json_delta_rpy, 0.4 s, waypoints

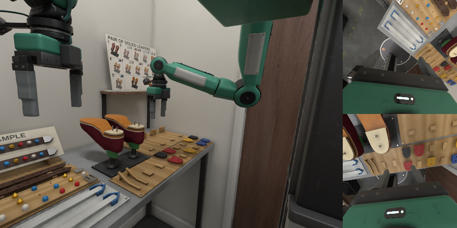R 418 -232 215, 1 0 -100, 1 -100 0, 62. L 340 193 301, 0 0 -100, 50 -86 0, 110. Base. Camera -36 343 353, 55 -82 -18, -83 -56 5

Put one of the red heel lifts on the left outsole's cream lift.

{"right": {"position": {"x": -67.1, "y": -36.2, "z": -140.6}, "rotation": {"roll": 0.0, "pitch": 0.1, "yaw": 0.5}}, "left": {"position": {"x": 0.6, "y": 0.2, "z": -0.2}}, "base": {"forward": 0.1, "left": 0.2, "turn_left": 0.0}}
